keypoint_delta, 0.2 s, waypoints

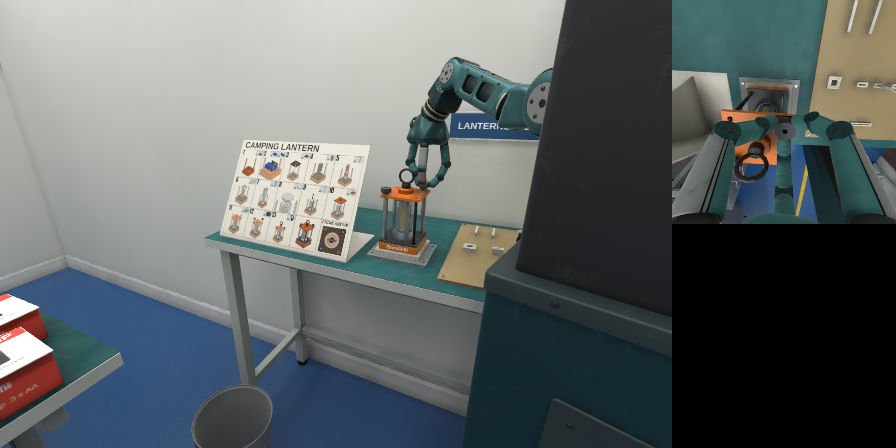R 214 196 799, 0 100 0, 58 0 -81, 20, tips 0 -17 152, 16 9 153, -17 10 152. Base. Camera 370, -1 35 94, 100 2 0

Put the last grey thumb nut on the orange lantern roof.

R499500499510500491489500512t500510495i486491493m514493493 B500500500
